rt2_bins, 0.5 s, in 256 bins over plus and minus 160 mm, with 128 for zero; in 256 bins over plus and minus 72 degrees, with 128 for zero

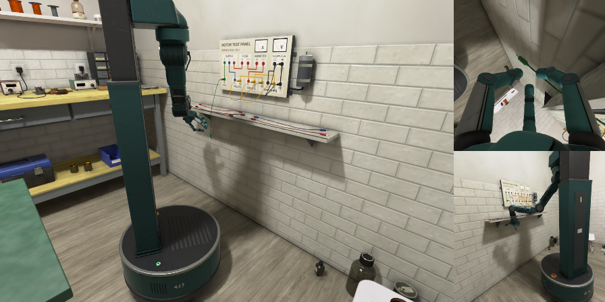R 296 428 699, 74 -23 -63, 59 -22 78, 28, tips 0 -22 152, 19 11 152, -19 11 153. Base. Camera -40 -1054 1133, 30 88 -37, 95 -32 1

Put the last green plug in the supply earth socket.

0 129 128 127 127 129 129 207 128 128 128 128 128 128 128 128 128 128 128 128
